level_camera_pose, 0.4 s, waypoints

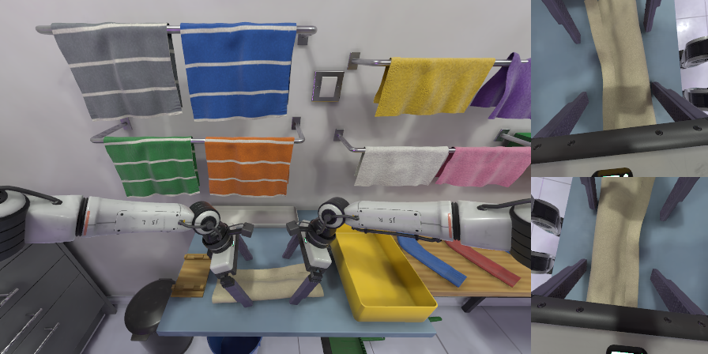R 74 557 344, -34 94 -2, -6 0 100, 128. L -52 558 339, 34 94 2, 6 0 -100, 128. Base. Head 0 32. Camera 579, 0 53 85, 100 0 0
R519639336466594498494500600128 L487639335534594502506500400128 B500500500 E500500

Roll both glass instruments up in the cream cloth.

R519636333466594498494500600100 L487636332533594502505500400104
